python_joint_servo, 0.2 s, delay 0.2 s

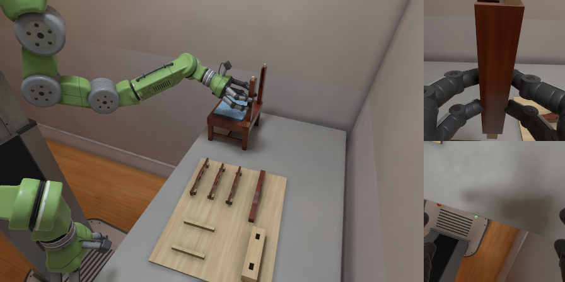R joints -7 -35 89 56 125 142 -161, 440 -150 129, 0 1 -100, 39 -92 -1, 126, tips 18 -74 147, 18 74 147, -18 74 147, -18 -74 147. L joints 48 -20 74 52 70 -67 55, 589 509 257, 94 5 -34, 5 -100 0, 21, tips 18 19 145, 18 -18 145, -18 -19 146, -18 18 146. Torso joints 730. Base. Camera 810 -264 735, -33 69 -64, 90 43 0
right.servo_j([-0.122, -0.608, 1.556, 0.976, 2.189, 2.475, -2.809])
right.gripper.move(0.126)
right.move_thumb(0.018, -0.074, 0.147)
right.move_index(0.018, 0.074, 0.147)
right.move_middle(-0.018, 0.074, 0.147)
right.move_ring(-0.018, -0.074, 0.147)
left.servo_j([0.833, -0.346, 1.295, 0.916, 1.229, -1.171, 0.961])
left.gripper.move(0.021)
left.move_thumb(0.018, 0.019, 0.145)
left.move_index(0.018, -0.018, 0.145)
left.move_middle(-0.018, -0.019, 0.146)
left.move_ring(-0.018, 0.018, 0.146)
torso.move(0.730)
base.move(0.000, 0.000, 0.000)

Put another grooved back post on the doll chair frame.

left.servo_j([0.909, -0.263, 1.246, 0.856, 1.306, -1.226, 0.904])
left.gripper.move(0.006)
left.move_thumb(0.018, -0.008, 0.131)
left.move_index(0.018, 0.021, 0.121)
left.move_middle(-0.018, 0.024, 0.119)
left.move_ring(-0.018, -0.024, 0.119)
